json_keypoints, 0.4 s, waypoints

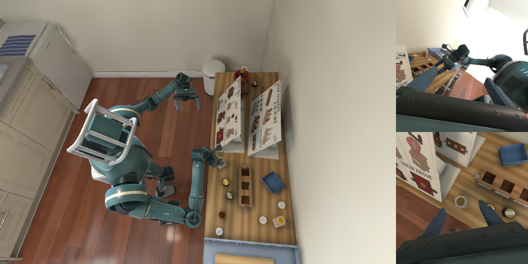R 501 -39 991, 46 16 -87, 39 -92 4, 76. L 409 214 1171, -2 -100 -7, -96 0 28, 110. Base. Camera 406 -516 2192, 2 49 -87, 97 -21 -10
{"right": {"points": [445.6, -58.5, 1095.8, 482.1, 4.9, 989.3, 519.4, -83.5, 992.6]}, "left": {"points": [410.9, 333.3, 1179.7, 346.5, 213.4, 1189.8, 471.1, 213.7, 1152.8]}, "base": [0.0, 0.0, 0.000]}

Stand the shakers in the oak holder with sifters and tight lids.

{"right": {"points": [458.5, -47.0, 1069.4, 489.5, 15.2, 960.4, 524.4, -74.2, 961.5]}, "left": {"points": [410.9, 333.2, 1180.0, 346.4, 213.4, 1190.1, 471.0, 213.7, 1153.1]}}
